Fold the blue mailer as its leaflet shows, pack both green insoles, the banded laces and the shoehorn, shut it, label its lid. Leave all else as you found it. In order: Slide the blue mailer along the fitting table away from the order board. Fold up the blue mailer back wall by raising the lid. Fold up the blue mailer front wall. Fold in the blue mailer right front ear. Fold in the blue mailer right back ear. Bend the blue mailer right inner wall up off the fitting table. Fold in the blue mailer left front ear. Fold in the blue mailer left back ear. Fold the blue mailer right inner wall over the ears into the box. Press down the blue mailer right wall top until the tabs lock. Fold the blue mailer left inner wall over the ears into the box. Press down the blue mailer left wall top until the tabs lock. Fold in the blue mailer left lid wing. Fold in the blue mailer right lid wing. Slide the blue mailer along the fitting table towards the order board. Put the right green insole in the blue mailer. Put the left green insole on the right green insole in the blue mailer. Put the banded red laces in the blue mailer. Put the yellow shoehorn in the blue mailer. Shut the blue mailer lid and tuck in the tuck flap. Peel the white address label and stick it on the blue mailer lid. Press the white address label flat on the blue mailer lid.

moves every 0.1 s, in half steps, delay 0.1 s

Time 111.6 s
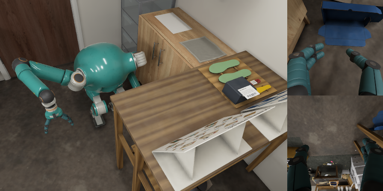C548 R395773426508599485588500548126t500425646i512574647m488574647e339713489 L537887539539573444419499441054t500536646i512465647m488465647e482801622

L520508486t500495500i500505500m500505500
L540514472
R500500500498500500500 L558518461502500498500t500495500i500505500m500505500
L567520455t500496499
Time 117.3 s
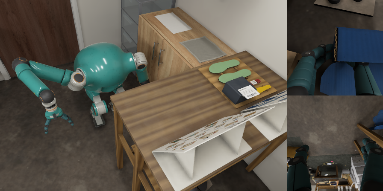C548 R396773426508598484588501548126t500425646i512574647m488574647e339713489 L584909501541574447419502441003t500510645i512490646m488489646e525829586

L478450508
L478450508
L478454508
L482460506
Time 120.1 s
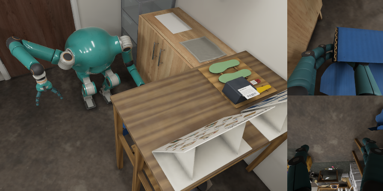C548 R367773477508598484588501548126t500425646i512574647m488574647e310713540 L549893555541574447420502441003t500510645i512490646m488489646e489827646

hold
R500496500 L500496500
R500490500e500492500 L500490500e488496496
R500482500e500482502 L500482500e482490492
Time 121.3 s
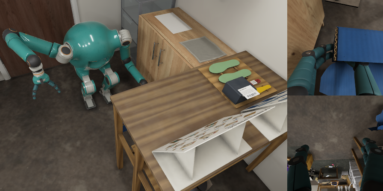C548 R367757477508598484588501548126t500425646i512574647m488574647e310698541 L549876555541574447420502441003t500510645i512490646m488489646e482816644

R500458500e496454498 L500458498e494458494
R500458500e496452496 L500458500e494458494
R500458500e496454498 L502456500e494458494
R500460500e496454498 L500458500e494458494
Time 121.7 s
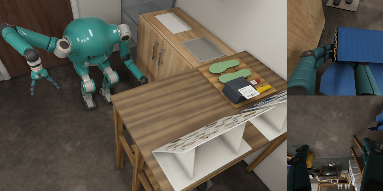C548 R367748477508598483588501548126t500425646i512574647m488574647e309688540 L549867554541574446420502440003t500510645i512490646m488489646e480807643

R500460500e496456496 L500460498500500500500e494458494
R500458500e496454498 L500460498e496458496
R500460500e496456498 L500458500e496458496
R500462500e496458496 L500462502e494458496
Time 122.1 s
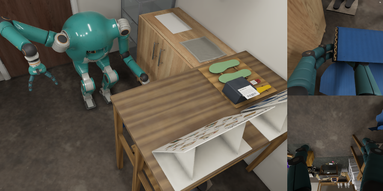C548 R367738477508598483588501548126t500425646i512574647m488574647e308678540 L549858554542573446420502440003t500510645i512490646m488489646e479798642

R500458500e496456498 L500458500e494458496
R500458500e496458498 L500458498e496458496
R500462500e496460496 L500460500e496460496
R500462498e498460496 L500462500e496460496
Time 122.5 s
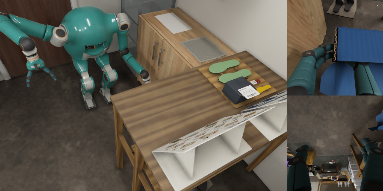C548 R367730477508598483588501548126t500425646i512574647m488574647e307668539 L549849554542574446420502440003t500510645i512490646m488489646e478789641

R500460498e498460496 L500462500e496460496
R500460500e498460498 L500462500e496460496
R500460500e498460498 L500458500e494460496
R500460500e498462498 L500458500e496460496
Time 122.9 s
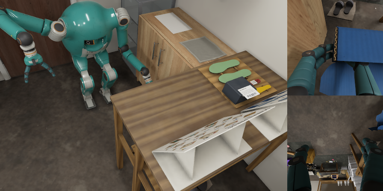C548 R367721477508598483588501548126t500425646i512574647m488574647e307660538 L549841554541574446420502440003t500510645i512490646m488489646e477781640

R500458500e498462498 L500458500e496460498
R500460500e498462496 L500460500e496460496
R500460500e498462496 L500460500e496460496
R500458498e498460498 L500458500e496460496
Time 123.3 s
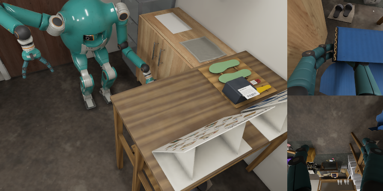C548 R367712477508598483588501548126t500425646i512574647m488574647e306652537 L549831554542574446420502440003t500510645i512490646m488489646e476772639

R500454498e500460498 L500454502e494460496
R500458500e500462498 L500458500e494462496
R500460500e498464498 L500460500e496462496
R500460500e498462498 L500460500e496462496
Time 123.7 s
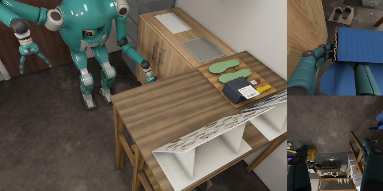C548 R367703477508598483588501548126t500425646i512574647m488574647e306643537 L549822554541574446420502440003t500510645i512490646m488489646e475764638

R500458500e500462498 L500458500e494460496
R500458500e500462498 L500458500e494460496
R500460500e498462498 L500458500e496460496
R500458500e498462496 L500456500e494458494
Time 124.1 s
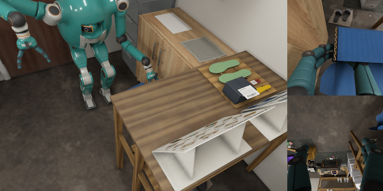C548 R367694477508598483588501548126t500425646i512574647m488574647e306635537 L549814554541574447420502440003t500510645i512490646m488489646e473755637

R500460500e498460496 L500460500e494456492
R500468500e498460496 L498468502e496456494
R500474500e500464496 L498474502e496462494
R500482500e500476496 L500484502e496474494
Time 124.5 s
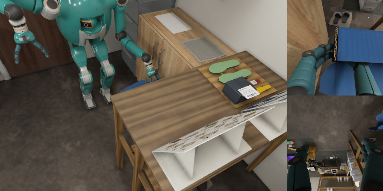C548 R367686477508598483588501548126t500425646i512574647m488574647e305627536 L549805554541574446420502441003t500510645i512490646m488489646e472746635

R500488500502500500500e502486496 L498490502502500502500e494486494
R500496500 L498494502e494496496
hold
hold
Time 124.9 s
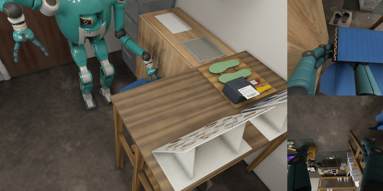C548 R367684477508598484588500548126t500425646i512574647m488574647e305623535 L548803555541574447420502440003t500510645i512490646m488489646e471742634

L502496498
hold
L500496496
L492488480498506498500
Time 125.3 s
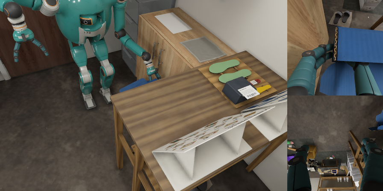C548 R367684477508598484588500548126t500425646i512574647m488574647e305623535 L548803555541574447420502440003t500510645i512490646m488489646e471742634

L484478460496512498500
L475466440494516498500
L469458424494518498500
L467456418494520496500
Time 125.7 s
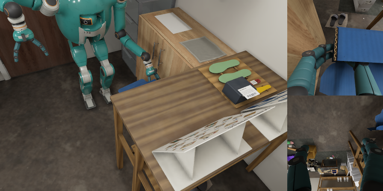C548 R367684477508598484588500548126t500425646i512574647m488574647e305623535 L545799547538573443416502446003t500510645i512490646m488489646e472742632

L467456420492522496500
L465454422492522498500
L463452424492522496500t500476486m500520489
L461450424492522496500
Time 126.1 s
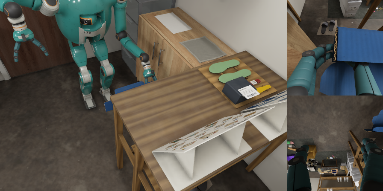C548 R367684477508598484588500548126t500425646i512574647m488574647e305623535 L538790530530569434408502460003t500510645i512490646m488489646e474742626

L457450429494524496500
L455446431494522494500
L455444433492522494500
L453444435492522494500
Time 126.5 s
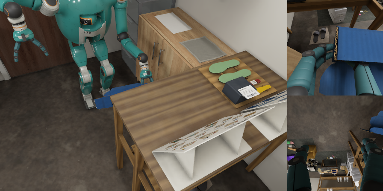C548 R367684477508598484588500548126t500425646i512574647m488574647e305623535 L529779514521564426403504476003t500510645i512490646m488489645e477741620

L453444439494524492500
L449442441494524492500
L447442443494522492500
L443442445492524492500
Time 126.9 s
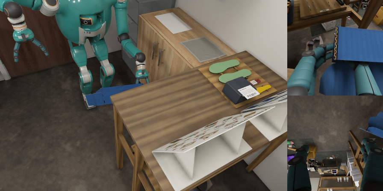C548 R367684477508598484588500548126t500425646i512574647m488574647e305623535 L518767500512560421401509492003t500510645i512490646m488489645e480740613

L441442449494524492500e518488470
L441440453494524490500
L441440453494524490500
L437440457494526488500
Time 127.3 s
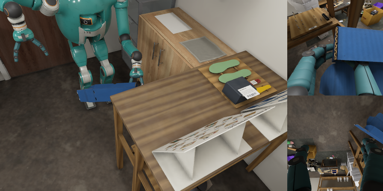C548 R367684477508598484588500548126t500425646i512574647m488574647e305623536 L506754488501555417402516509003t500510645i512490646m488489645e482737606

L436440461494526488500
L434438463494526486500
L434438467494526486500
L430440471494526484500
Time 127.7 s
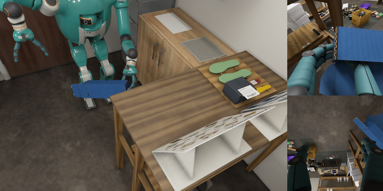C548 R367684477508598484588500548126t500425646i512574647m488574647e305623535 L492741479490552415407526526003t500510645i512490646m488489645e484734598

L428442473496526482500
L426442477496528482500
L424440481496530480500
L424444487496530478500
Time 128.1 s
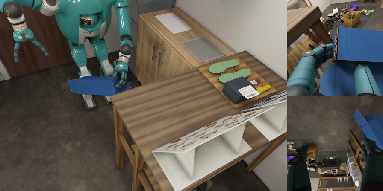C548 R367684477508598484588500548126t500425646i512574647m488574647e305623535 L476728473480551416418539543003t500510645i512490646m488489645e485729590

L420442489494530476500
L420446493494530474500
L418448497496532470500
L424454503496532470500i500519491m500519491
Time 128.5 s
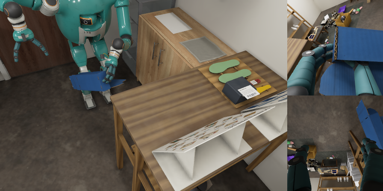C548 R367684477508598484588500548126t500425646i512574647m488574647e305623535 L458717471471552419438554557003t500510645i512490646m488489645e486723581

L428458507496530468500
L432464509496530466500
L438468511498528466500
L446474513498528466500
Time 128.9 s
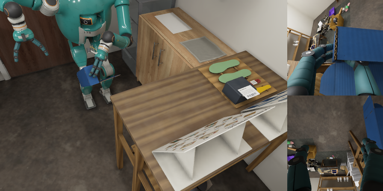C548 R367684477508598484588500548126t500425646i512574647m488574647e305623535 L442708472466557425468568566003t500510645i512490646m488489645e486716572

L452478515498526464500
L460482516498524464500
L464484516498524462500
L472488516500524460500
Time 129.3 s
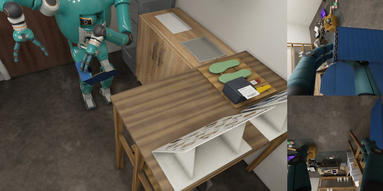C548 R367684477508598484588500548126t500425646i512574647m488574647e305623535 L432703475469564430499574568003t500510645i512490646m488489645e486708565

L480492514500522460500
L488494514500520460500
L496494512500518460500
L504494510499516458500
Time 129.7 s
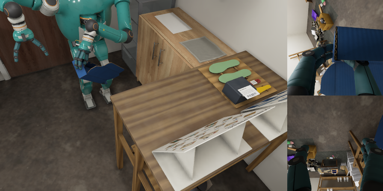C548 R367684477508598484588500548126t500425646i512574647m488574647e305623535 L427701478477572434532570564003t500510645i512490646m488489645e486699559

L510494510501514456500
L518492508501512456500
L526490506501512458500
L532488504501510456500
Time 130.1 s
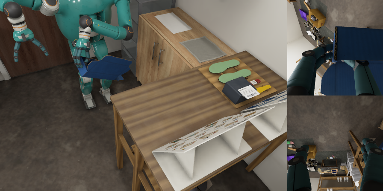C548 R367684477508598484588500548126t500425646i512574647m488574647e305623536 L430700480494576436559555559003t500510645i512490646m488489645e487690555

L538484502501508456500
L544480501501506456500
L550478501501504456500
L556472499501502454500
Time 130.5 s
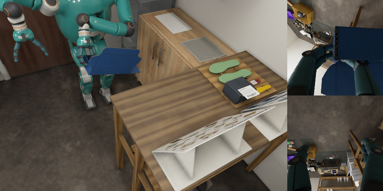C548 R367684477508598484588500548126t500425646i512574647m488574647e305623536 L438696481514575436577532555003t500510645i512490646m488490645e489682552

L558468497501500456500
L554470497502500462500
L540476500502500472500i500520490m500518492
L522486500500500484500
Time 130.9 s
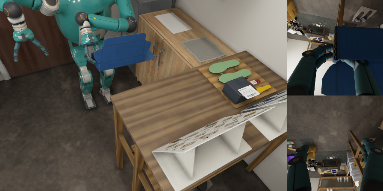C548 R367684477508598484588500548126t500425646i512574647m488574647e305623536 L451690481536568436584506554003t500510645i512490646m488490645e493673551

hold
hold
hold
hold
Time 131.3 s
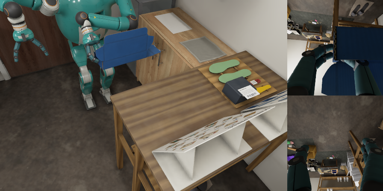C548 R367684477508598484588500548126t500425646i512574647m488574647e305623536 L454688481541565436584500554003t500510645i512490646m488490645e494671551

B501500500
B508500500
B520501501
R504502496500500502500 B534502502
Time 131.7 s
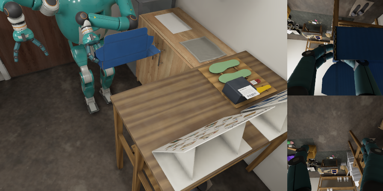C548 R367683477509598484588500548126t500425646i512574647m488574647e306623535 L454688480541565436584501554003t500510645i512490646m488490645e494671550

R506504492 B546502503
B555503503
B561503503
B562503503
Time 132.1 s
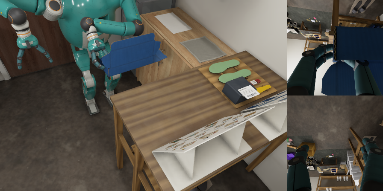C548 R378684460508598484587501549126t500425646i512574647m488574647e316623518 L465688465541565436584501555003t500510645i512490646m488490645e504671535

B561503503
B555503503
B547502503
B535501502
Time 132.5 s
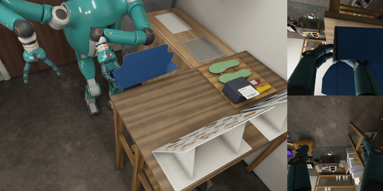C548 R394684438508598484587501550126t500425646i512574647m488574647e331623495 L481688443542565437583501555003t500510645i512490646m488490645e519671514

B521501501
B508501501
hold
hold
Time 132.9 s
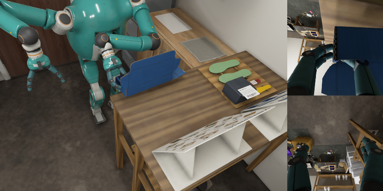C548 R400684428508598484587501550126t500425646i512574647m488574647e337623486 L487689434542566437583501556003t500510645i512490646m488490645e525671505

hold
hold
hold
hold
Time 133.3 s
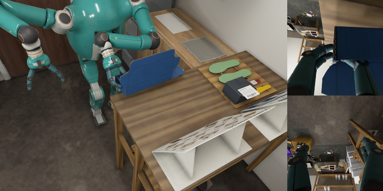C548 R400684429508598484587501550126t500425646i512574647m488574647e337623486 L487688435542565437583501556003t500510645i512490646m488490645e525671506

R502498500 L498502500
R520494494502500500500 L496520496504502500500
R542488485 L492540490508502500500
R562484479504502502500 L488552488508502498500
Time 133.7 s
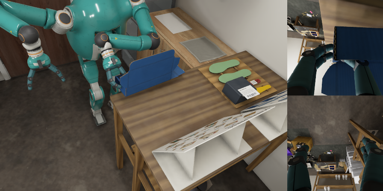C548 R402683429508598485587501550126t500425646i512574647m488574647e338624484 L486690435542566437583500555003t500510645i512490646m488490645e525671506

R572480475506502504500 L486552488508504498500
R578478473506502504500 L492546492
R578478473504502502500 L496538496504502500500
R570480479504502502500e579538431 L500530500
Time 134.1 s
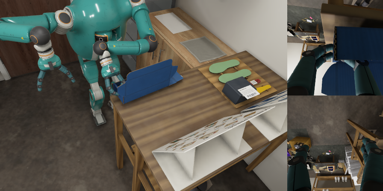C548 R416679424506599488587500549126t500425646i512574647m488574647e348641463 L484701432541569440584497554003t500510645i512490646m488490645e522676506

R552486483e561510457 L500524500
R528492492 L500514500
R510498498
hold
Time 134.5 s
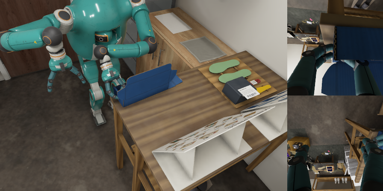C548 R428676420505599490588500548126t500425646i512574647m488574647e360646453 L484706432541570441584496553003t500510645i512490646m488490645e522678506

R500500500
L500500500t500481490i500516492m500513494
Lt500493497i500506498m500505498
Lt500501500i500499500m500499500
Lt500502500i500498500m500498500
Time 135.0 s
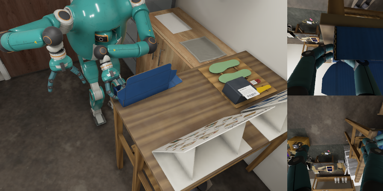C548 R428676420505599490588500548126t500425646i512574647m488574647e360646453 L484706432541570441584496553005t500511645i512489646m488489645e522678506

Lt500503500i500497500m500497500
Lt500503500i500496500m500496500
Lt500513500i500488500m500487501
Lt500514500i500486500m500487501
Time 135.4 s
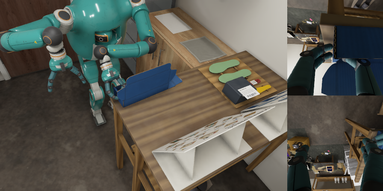C548 R428676420506599490588500548126t500425646i512574647m488574647e360646453 L484706432541569441584496553012t500515645i512486646m488485646e522678506

Li500489500
hold
hold
Lm500499500
Lm500499500
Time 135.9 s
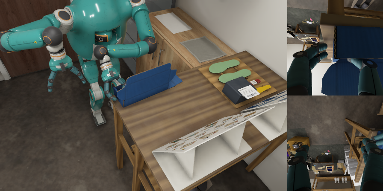C548 R428676420506599490588500548126t500425646i512574647m488574647e360646453 L484706432541569441584496553038t500528645i512473646m488473647e522678506

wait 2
L490484514t500509500i500491500m500491500
L480466528t500517500i500483500m500483500
L475454542500500502500t500524500i500476500m500476500
Re500492502 L479450554t500524500i500473500m500473500e504470494
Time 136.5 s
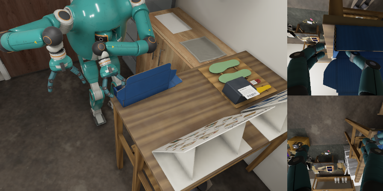C548 R428676420506599490588500548126t500425646i512574647m488574647e360646453 L481701436541569441585496553059t500539646i512463647m488463647e521677506

L491452570502500504500t500527500i500472500m500476500e526452496
Re498490502 L507458584506500506500t500524500m500477500e550426501
L525468596510502508500i500488500e566414511
R504498500 L539472602510500508500i500491499m500490499e576418523
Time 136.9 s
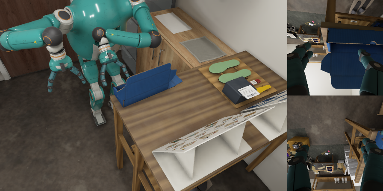C548 R428676420506599490588500548126t500425646i512574647m488574647e360645453 L480691452538572442585498553121t500570646i512433647m488432647e526668505

R522504506500500502500 L547480603510498514500t500503499e576440533
R536506510 L547480595510494518500e579444541
R530506508 L533490560508494514500t500501500e548466529
R512502504 L512494522
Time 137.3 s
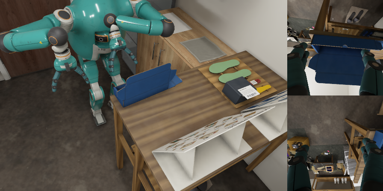C548 R433677422505599490588501548126t500425646i512574647m488574647e363645451 L489687472531579446584504554126t500575645i512426646m488426647e543653512

L500502502
hold
R506500502 L506500502502496504500
R542506511e528498488 L534500514500482526500e550480537
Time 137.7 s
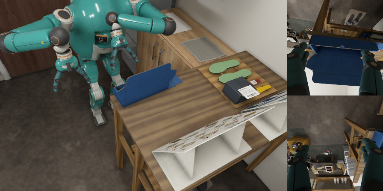C548 R433677422505599490588501548126t500425646i512574647m488574647e364646451 L490687473530580448584504555126t500575646i512425646m488426647e545651513

R578514521500502498500e556498475 L562498525499464550500e595492573
R602518529e578502469 L576496527499454564500e605520593
R608520529500502500500e588498471 L576500521499450566500
R604518529e588496477 L572502515497450562500
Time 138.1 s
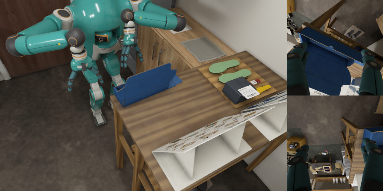C548 R450680427505599490588500547126t500425646i512574647m488574647e375646446 L502687478512587453559531574126t500575646i512425646m488426647e560652526

R604518529e594504481 L572502515497452562500
R606520531500502498500e600512485 L572502517497452564500
R606520529e598508493 L574504517499450564500
R604520529 L572504515499452562500
